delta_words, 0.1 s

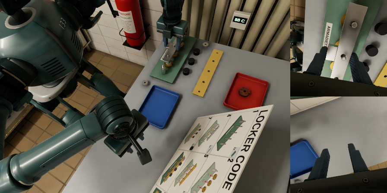R -106 529 152, 1 100 1, -66 1 -75, 38. L 34 578 581, -1 100 0, 88 1 -48, 46. Base. Camera 655, -12 86 50, 99 14 0

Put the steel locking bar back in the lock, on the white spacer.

R right 0 L left 1 down 4 tipaway 0 close 10 B500500500
